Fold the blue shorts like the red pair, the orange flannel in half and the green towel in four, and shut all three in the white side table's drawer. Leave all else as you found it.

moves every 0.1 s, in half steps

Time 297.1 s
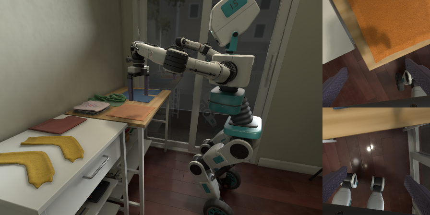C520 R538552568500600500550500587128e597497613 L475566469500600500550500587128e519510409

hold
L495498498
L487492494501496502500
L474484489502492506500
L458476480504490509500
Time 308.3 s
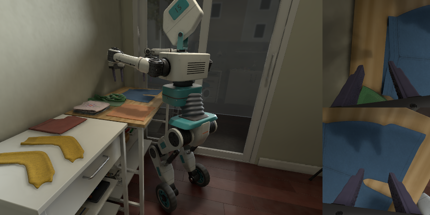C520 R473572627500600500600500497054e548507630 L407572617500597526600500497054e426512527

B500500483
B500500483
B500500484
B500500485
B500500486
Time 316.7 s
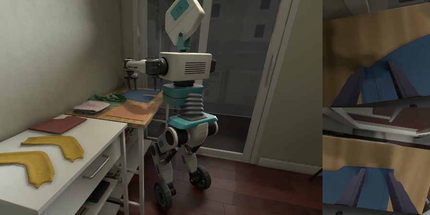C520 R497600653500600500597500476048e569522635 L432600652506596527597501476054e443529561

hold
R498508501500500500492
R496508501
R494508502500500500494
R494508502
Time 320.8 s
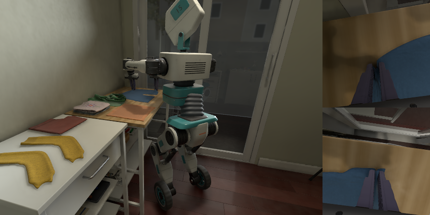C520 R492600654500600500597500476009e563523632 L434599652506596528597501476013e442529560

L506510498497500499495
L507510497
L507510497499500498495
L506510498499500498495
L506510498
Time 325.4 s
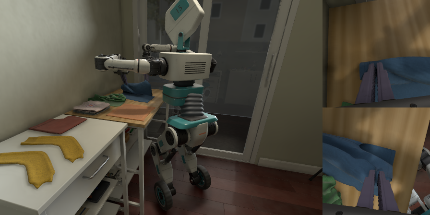C520 R472565586499600500597501476009e543499613 L424576608513586550597499476006e414523499

R489518457 L493512472504500499500
R493514472 L496508484
R496508484 L496504491
hold
R499500498 L499502498
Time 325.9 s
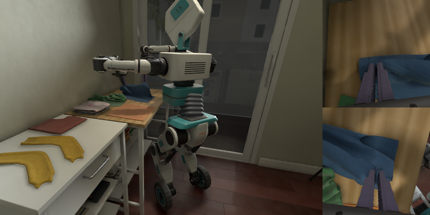C520 R471568579499600500597501476009e540501610 L423578604513585552597499476006e414524494

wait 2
L500500500
hold
R501500502
L501500502 B500500501
R501500502 L503500503 B500500502
R501500502 L503500503 B500500504
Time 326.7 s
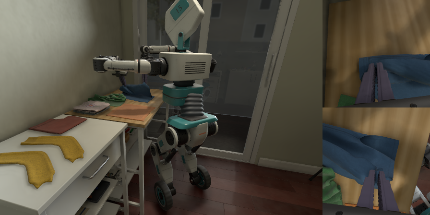C520 R470568579499600500597501477009e540501610 L423578604513585552597499476006e414524494

R503500503 L504500505501502502500 B500500506
R504500505500502500500 L503500507 B500500508
R505500507 L506500510502502499500 B500500510
R506500509500504500500 L508500514502502499500 B500500511
R506500510 L510500515500504500500 B500500513
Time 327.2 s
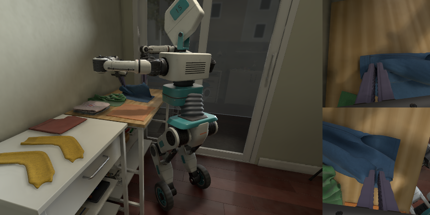C520 R470568578499600500598501478009e538500611 L422579602512584552597500478006e415524491

R509500512500504500500 L512498519500504500500 B500500514
R510500513500506500500 L513498521500504500500 B500500516
R510500515500506500500 L514500525500506500500 B500500517
R513500516500506500500 L517500528500506500500 B500500518
R514500518499506498500 L518500529500506500500 B500500519
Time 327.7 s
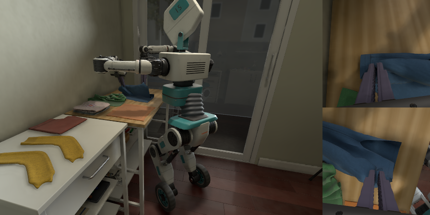C520 R469568577499600500598501479009e535500614 L420578600512584552598500479006e416524490

R514498518499506498500 L519500531500506500500 B500500520
R514500520500508500500 L520500533500508500500 B500500522
R515500522502508499500 L520500535500508500500e499494537 B500500522
R516500524502508499500 L523500536500508500500 B500500523
R518500523500508500500 L524498538501508502500 B500500523
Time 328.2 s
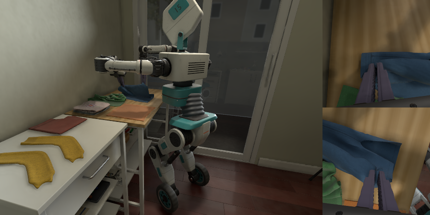C520 R468568576500600500598500480009e531499617 L419578599511585552598500480006e418524489

R517500526500510500500 L524500540500508500500 B500500524
R517500526500508500500 L525500542502508499500 B500500524
R518500525500508500500 L525500542502510499500 B500500524
R519500527500510500500 L525498542501510502500 B500500524
R519500527499510498500 L525500542500508500500 B500500524
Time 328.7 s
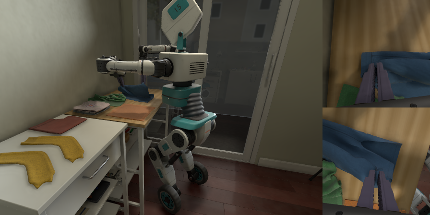C520 R468568576499600500598501481009e528499621 L419578598511584552598500480006e422524488

R518500525499510498500 L525500542500508500500e502496544 B500500524
R518500525500510500500 L525500542500510500500e502496544 B500500524
R517500528500508500500 L525498542501508502500e503494542 B500500523
R517500526500508500500 L525500542500508500500 B500500522
R518500525500510500500 L523500542500508500500 B500500521
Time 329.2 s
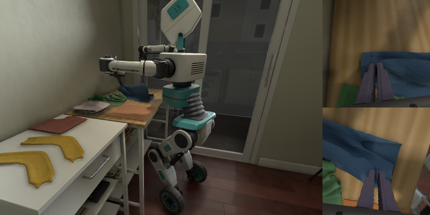C520 R468568576499600500598501481009e525499625 L419578598511585552598500481006e425524489

R517496526500510500500 L522498541500508500500 B500500521
R516500524500508500500 L524500538500508500500 B500500520
R515500522500508500500 L522500534502508499500 B500500518
R515500522500508500500 L520500535502508499500 B500500517
R514500520499506498500e517492515 L520500533501508502500 B500500516
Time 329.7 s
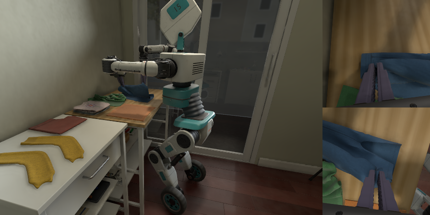C520 R468568576499600500598501480009e522499629 L420578599511584553598499480006e429525490

R514500518499506498500e516492513 L519500531500506500500 B500500515
R512500519502506499500 L517500528500506500500 B500500513
R511500517502506499500 L517502526500506500500 B500500511
R510500515500506500500 L514500525500504500500 B500500510
R510500513 L511498522500504500500 B500500509
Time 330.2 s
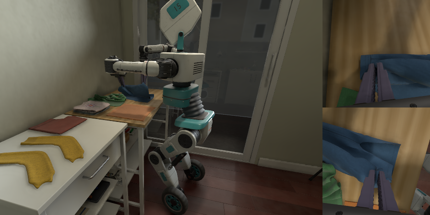C520 R469568577500600500598500479009e521498631 L420578600512584552598499479006e432525492

R509500512500504500500 L511498517 B500500507
R506500509 L510500513500504500500 B500500505
R506500509500502500500 L507500512
R505500507500502500500 L506500510500502500500
R504500505 L506500509
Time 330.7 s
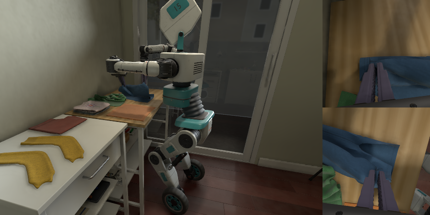C520 R470568578499600500598501478009e522498633 L422578602513584552597499477006e433525494

R503500503500502500500 L502500506
hold
L500500500
hold
L500500500
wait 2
R501498504502500499500 L501500502502500499500
R501498508506500500500 L501498504504500499500
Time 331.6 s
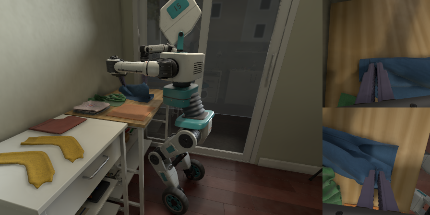C520 R470568579500600501597500477009e522498633 L422578603513584553597499477006e433525495

R504496516514500497500 L502498510506500500500
R507494523519500495500 L503496514510500498500
R507492529524500495500 L505494517514500497500
R506490532528500493500 L505494519516500496500
R507490534528500493500 L505496519514500499500
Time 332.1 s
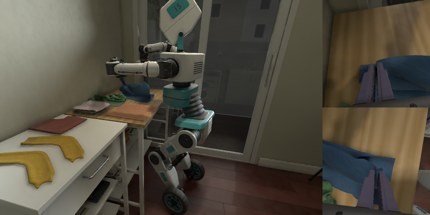C520 R472566586505598522597500477009e519493628 L423577607515577562597499477006e433529493

R509490533528500493500 L504494520514500499500
R509488535528500495500 L504494522516500496500
R509488533530500495500 L504494520516500496500
R507488534529500493500e492470462 L505496519516500496500
R507488534528500493500e496460457 L505494519516500498500
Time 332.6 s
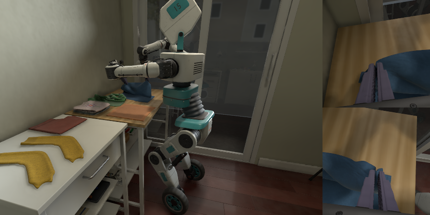C520 R474563595510589544597500477009e516487620 L425576612517569571597499477006e433534492

R509486533528500493500e497460454 L505494519514500499500
R508486531528500493500e496466452 L505492519514500497500
R508486531528500493500e494476457 L505494519516500496500
R508486531528500493500e494480457 L504494520516498496500
R506486532528500495500e494478453 L505494519516500496500
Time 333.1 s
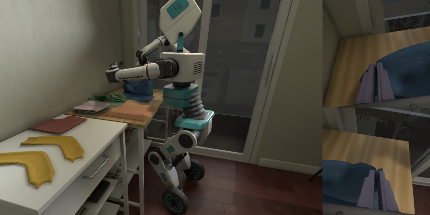C520 R477559605516572568597500477009e515479608 L426574618519556580597500477006e434539492

R508486531528500495500e492486458 L507494519514500497500
R507486528526500494500 L502494516513500499500
R505488524521500494500 L501494514513500499500
R504492516514500497500 L502498510
R504496509510500498500 L502498506506500498500
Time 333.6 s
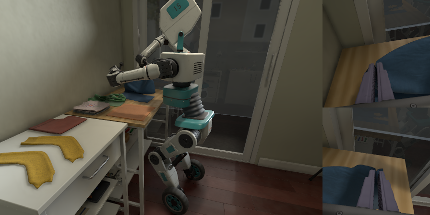C520 R478556611519557580597500477009e512478600 L427573622520548586597500477006e435544492

R502498506
hold
hold
hold
hold
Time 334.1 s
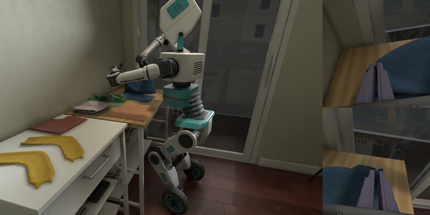C520 R478556611519556581597500477009e512478600 L427573622521547586597500477006e435545492

hold
hold
hold
hold
hold
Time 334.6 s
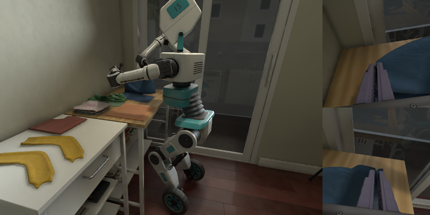C520 R478556611519556581597500477009e512478600 L427573622521547586597500477006e435545492

hold
hold
R501500502 L503500503 B500500501
R503500501500502500500 L504500505 B500500503
R503500503 L504500505 B500500506
R506500504500502500500 L505500507500502500500 B500500508
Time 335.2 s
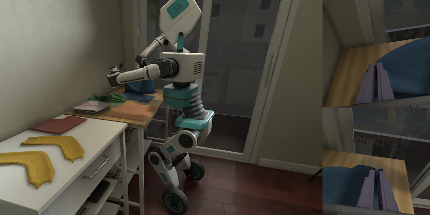C520 R478556611519556581597500477009e511478600 L427573622520547586597500478006e436545492

R509500505500502500500 L508500510 B500500511
R510500509500504500500 L512500515500504500500 B500500514
R513500510500504500500 L513500516500504500500 B500500516
R515500511500504500500 L517500521500504500500 B500500517
R518498514500506500500 L521500526500506500500 B500500519
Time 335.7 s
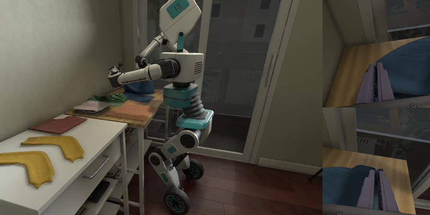C520 R476556609517556581598500479009e509477600 L425573619518547587598500479006e438546490

R520498518500508500500 L522500528500506500500 B500500521
R523500519500508500500 L523500532500506500500e506492532 B500500522
R525500520500508500500 L527498535500508500500 B500500522
R526500522500508500500 L527498537500508500500 B500500522
R526500522500508500500 L530500538500508500500 B500500523
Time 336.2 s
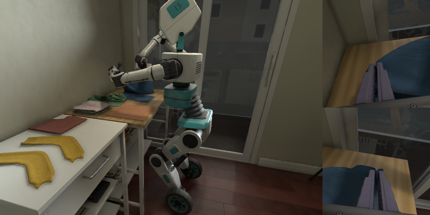C520 R475556609516556581598500480009e505476601 L424573618518547587598500480006e443545491

R526500522500510500500 L530500538500508500500 B500500523
R526500522500510500500 L528500538500508500500 B500500522
R528500521500508500500e514492514 L528500538500508500500 B500500521
R528500521500508500500e513490512 L528500538500508500500 B500500520
R525498520500508500500 L527500535500508500500 B500500519
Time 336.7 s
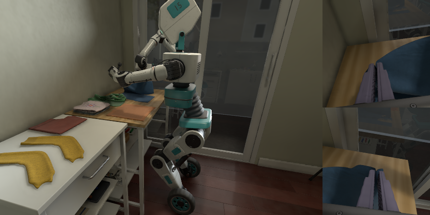C520 R475556608516556581598500481009e501474602 L424573618518547587598500480006e449544494

R523500521499508498500 L526500533500506500500 B500500517
R523500519501508497500 L525500531500506500500 B500500515
R520500518502508499500 L522500530501506502500 B500500512
R518500514501506502500 L519500527500506500500 B500500510
R516500513500504500500 L515500522500504500500 B500500507
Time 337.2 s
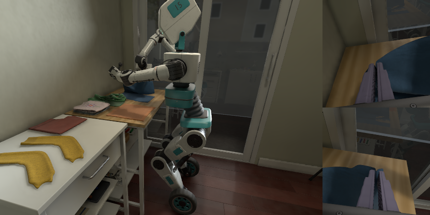C520 R476556609517556581598500479009e499473604 L425573619518547587598500479006e455543499

R513500510500504500500 L513498516500504500500 B500500505
R509500507500504500500 L511500513
R507500506 L509500512500502500500
R507500506500502500500 L506500509
L504500505500502500500
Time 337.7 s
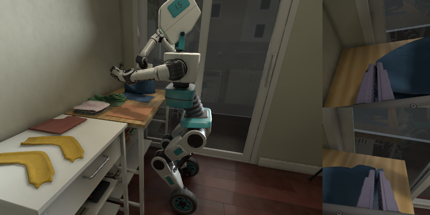C520 R478556611519556581597500477009e500473606 L427573622520547586597500477006e457542502

hold
hold
hold
R500500500
hold
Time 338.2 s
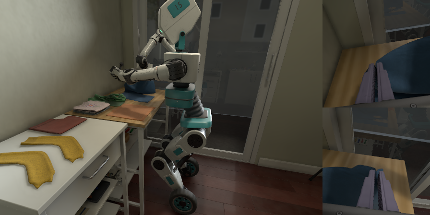C520 R478556611519556581597500477009e500473606 L427573622520547586597500477006e457542503

hold
hold
R499504496 L499502496
R497508488 L497504493
R494514479498500501500 L495506487
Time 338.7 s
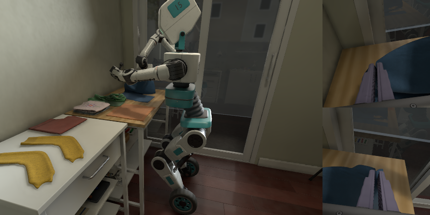C520 R478557610519556581597500477009e499474605 L427573621520547586597500477006e457542502

R493518471496500501500 L495508481498500501500
R490524463496500501500 L495512476
R490528459496500500500 L494514474498500501500
R488530458496500500500 L492516473497500499500
R488532459494500502500 L492516473496500500500
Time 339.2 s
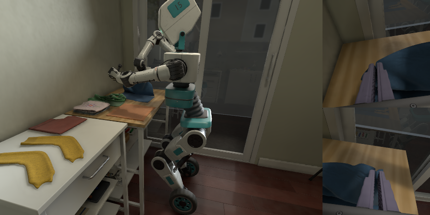C520 R476563601519558579597500477009e493478598 L425576616520548585597500477006e455545496

R490534459494500502500 L494516474
R490532459494500502500 L494516474498500501500
R490532459494500500500 L492518475498500501500
R488534459494500500500 L492518475496500501500
R488534459494500502500e483520468 L495518476
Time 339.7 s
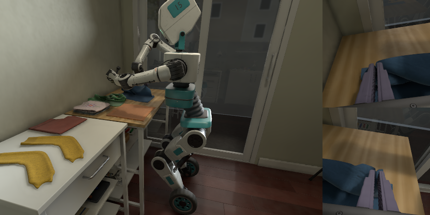C520 R472573589518563576597500477009e487485591 L423581608520551584597500477006e453548490

R490534459494498502500 L493520477496500500500
R491534461494498500500 L493520477
R489536461492500501500 L493520477496500501500
R489536461493500503500 L495520476
R491536461494500502500 L496522478498500501500
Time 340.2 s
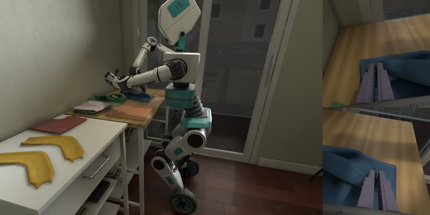C520 R469582578517567572597500477009e482491584 L421587601519553582597500477006e452550485

R491538461494500500500 L494522479497500499500
R490538463492500501500 L494522479496500500500e497500486
R491534467493500503500 L495520481
R493528471494500502500e491526488 L495518483496500501500
R496520478e490526497 L497512488
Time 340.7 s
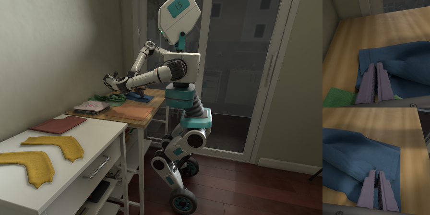C520 R467592568516571568597500477009e479499578 L420592596519556581597500477006e452551481

R497514488e493522503 L500508494
R499506496498498501500e496512506 L501504497
L499502498
hold
hold
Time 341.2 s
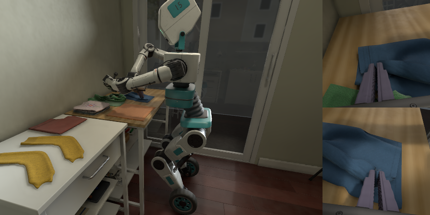C520 R466593567516572567597500478009e478502579 L420593595519556581597500477006e452552480

hold
R500500500500502500511 L500500500500500500513
hold
hold
hold
hold
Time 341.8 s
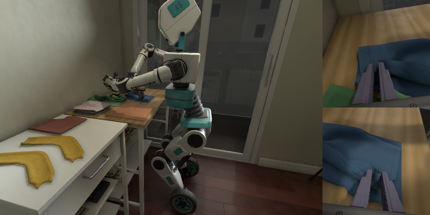C520 R466593567516572567597500477020e478502579 L420593595519556581597500477019e452552481

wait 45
R500500500500500500519 L500500500500500500520
hold
hold
hold
R500500500500500500512 L500500500500500500511
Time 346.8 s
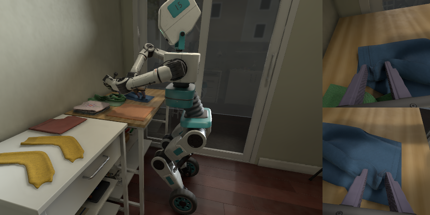C520 R466593567516572567597500477039e478502579 L420593595519556581597500477039e452552481

hold
hold
R499500496 L498498494
R498498490498500501500 L497494486498500501500
R496494480493500503500 L493486472496500501500
